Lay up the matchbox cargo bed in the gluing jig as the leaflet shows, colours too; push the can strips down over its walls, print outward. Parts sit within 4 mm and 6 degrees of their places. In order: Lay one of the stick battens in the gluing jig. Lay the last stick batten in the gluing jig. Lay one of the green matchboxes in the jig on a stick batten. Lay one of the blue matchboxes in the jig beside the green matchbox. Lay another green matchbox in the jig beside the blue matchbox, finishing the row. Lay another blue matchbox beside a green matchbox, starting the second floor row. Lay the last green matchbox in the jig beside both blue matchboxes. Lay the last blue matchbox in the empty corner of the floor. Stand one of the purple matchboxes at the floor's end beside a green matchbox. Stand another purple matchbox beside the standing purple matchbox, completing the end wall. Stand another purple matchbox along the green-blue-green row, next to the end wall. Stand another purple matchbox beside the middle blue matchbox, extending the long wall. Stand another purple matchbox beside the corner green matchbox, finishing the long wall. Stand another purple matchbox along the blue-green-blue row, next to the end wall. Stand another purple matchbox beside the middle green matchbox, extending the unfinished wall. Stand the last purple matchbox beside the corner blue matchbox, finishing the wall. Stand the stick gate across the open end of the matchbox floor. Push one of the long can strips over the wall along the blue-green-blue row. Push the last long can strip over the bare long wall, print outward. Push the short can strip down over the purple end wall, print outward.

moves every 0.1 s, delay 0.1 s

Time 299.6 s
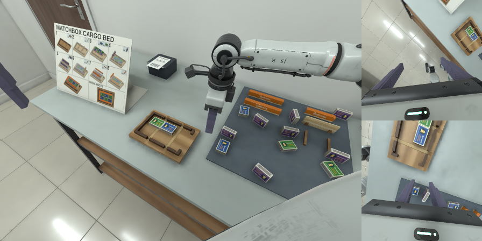C548 R532612345499600500530500595049e598539316 L408557307500600500593500537128e386502236 E478548

R555500491499491499500
R554500491499491500500
R554500491499491500500
R554500491500491499500
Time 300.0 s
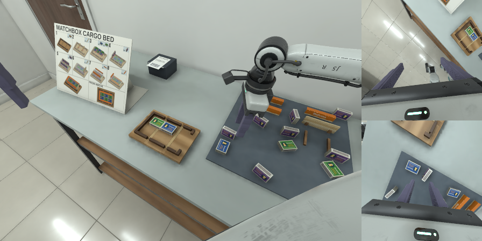C548 R556612341499600500516500599049e617538302 L408556307500600500593500537128e386502236 E478548

R554500491500491499500
R554500491499491499500
R554501492499491500500
R554501492500491500500
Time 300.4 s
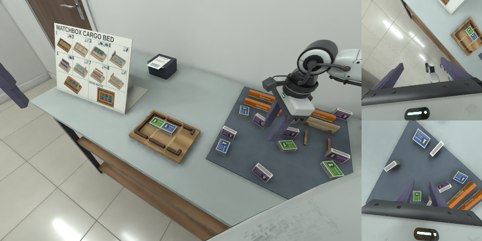C548 R580612337500600500502500600049e629536284 L408556307500600500593500537128e386502236 E478548

R546508493500493499500
R532520495500495499500
R518526497
R508524499
